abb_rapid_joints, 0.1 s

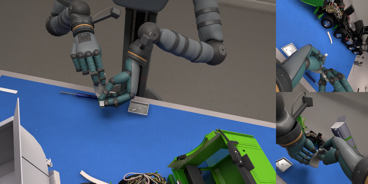R joints 25 21 -25 129 -163 66 -150, 493 -36 131, 51 36 -78, 77 20 60, 0, tips 15 38 123, 24 52 126, 6 53 124, -10 43 56, -22 42 51. L joints 49 24 -52 114 25 -80 153, 522 -21 97, 49 -81 -34, -53 -58 62, 0, tips 16 -48 121, 20 -57 126, 4 -54 127, -14 -52 124, -28 -49 109. Torso joints 677. Camera 1037 115 747, -65 -5 -76, -18 98 9
T_ROB_R: MoveAbsJ [25.4,21.2,-24.7,129.1,-163.3,65.7,-150.4], vmax, fine, tool0;
T_ROB_R: g_MoveTo 0.0;
T_ROB_R: Set_thumb [15.5,38.2,122.9];
T_ROB_R: Set_index [24.4,52.5,125.5];
T_ROB_R: Set_middle [6.1,52.9,124.4];
T_ROB_R: Set_ring [-10.2,43.1,56.0];
T_ROB_R: Set_little [-22.0,41.8,50.7];
T_ROB_L: MoveAbsJ [48.9,24.4,-52.5,113.5,24.8,-79.8,152.8], vmax, fine, tool0;
T_ROB_L: g_MoveTo 0.0;
T_ROB_L: Set_thumb [16.1,-48.3,120.6];
T_ROB_L: Set_index [20.3,-57.1,126.4];
T_ROB_L: Set_middle [3.6,-54.2,126.7];
T_ROB_L: Set_ring [-13.7,-51.8,123.8];
T_ROB_L: Set_little [-28.4,-49.5,109.3];
Set_torso [677.2];

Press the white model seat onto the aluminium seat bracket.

T_ROB_R: MoveAbsJ [25.0,21.1,-24.8,128.7,-163.9,65.2,-150.3], vmax, fine, tool0;
T_ROB_R: Set_thumb [21.7,79.8,97.6];
T_ROB_R: Set_index [17.4,30.1,113.6];
T_ROB_R: Set_middle [3.6,26.1,103.7];
T_ROB_R: Set_ring [-10.4,43.3,56.0];
T_ROB_R: Set_little [-21.6,41.9,50.6];
T_ROB_L: MoveAbsJ [48.9,24.4,-52.9,113.2,24.2,-79.4,152.4], vmax, fine, tool0;
T_ROB_L: g_MoveTo 0.2;
T_ROB_L: Set_thumb [17.7,-83.9,95.7];
T_ROB_L: Set_index [19.1,-23.6,107.9];
T_ROB_L: Set_middle [5.1,-38.9,118.5];
T_ROB_L: Set_ring [-12.1,-45.0,120.8];
T_ROB_L: Set_little [-25.3,-45.7,107.5];
